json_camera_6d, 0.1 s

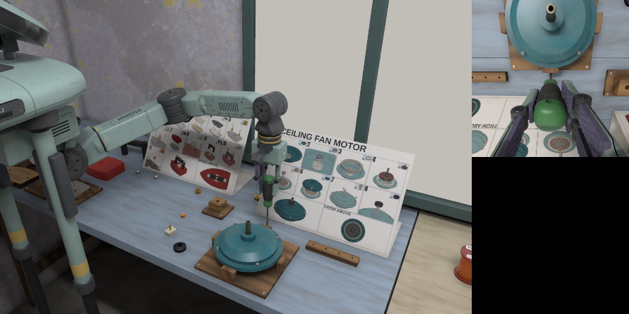R 92 87 1142, 2 88 47, -86 -23 46, 31. Base. Camera 1569, -2 -88 -47
{"arm": {"position": [0.092, 0.087, 1.142], "rotation": [-0.517, 0.408, -0.753, -0.856, -0.228, 0.464], "gripper": 0.031}, "base": [0.000, 0.000, 0.000]}

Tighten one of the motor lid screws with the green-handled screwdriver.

{"arm": {"position": [0.092, 0.055, 1.124], "rotation": [-0.518, 0.410, -0.751, -0.855, -0.229, 0.465], "gripper": 0.022}, "base": [0.000, 0.000, 0.000]}
